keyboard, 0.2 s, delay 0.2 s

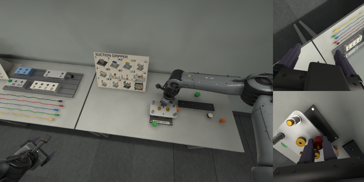R 197 733 307, 0 100 0, 60 0 80, 25. L -454 606 23, -32 88 35, -64 -47 61, 94. Base. Camera 849, 0 87 49, 100 0 0

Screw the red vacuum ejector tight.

R> w1 e24 x25
